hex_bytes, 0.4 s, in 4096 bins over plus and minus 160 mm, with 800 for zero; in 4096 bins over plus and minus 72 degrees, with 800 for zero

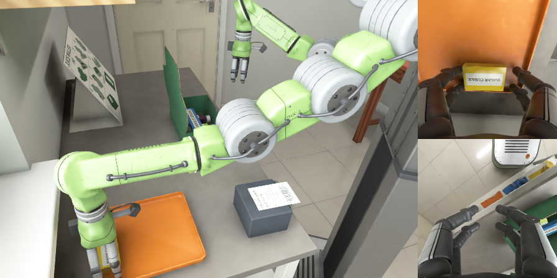R 136 496 1093, 0 100 0, -23 0 -97, 30, tips 19 -23 147, 18 23 146, -18 23 147, -18 -23 147. L -213 623 390, 0 100 0, 36 0 -93, 89, tips 19 53 147, 18 -52 146, -18 -52 147, -18 52 147. Base. Camera 1506, 2 59 81, 100 -3 0

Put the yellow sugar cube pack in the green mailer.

800800800800800800C3480080080080080080080080080080080080080580182F8008008004D28007EC80180081C80080080C8018007EA800800800800
